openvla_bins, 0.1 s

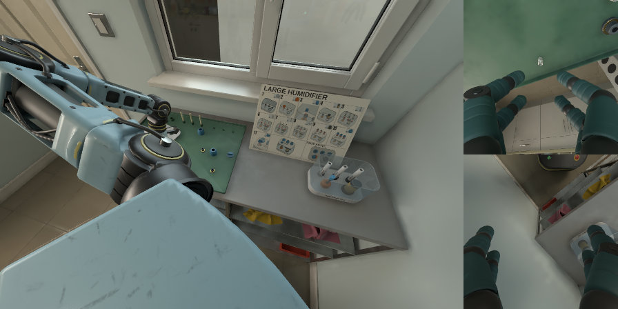R 424 175 206, 0 61 79, -59 -64 50, 112, tips 19 -66 131, 19 66 131, -19 66 131, -19 -66 131. L -310 12 652, -25 79 56, 73 54 -43, 39, tips 19 27 131, 19 -27 131, -19 -27 131, -19 27 131. Base. Head 54 52. Camera 605, 0 -61 -79

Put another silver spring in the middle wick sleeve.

128 128 128 128 128 128 255 128 128 128 128 128 128 128 128 128 128 128 128 128 128 128 128 128 128 88 128 128 128 128 128 128 128 128 128 128 128 128 128 128 128 128 128
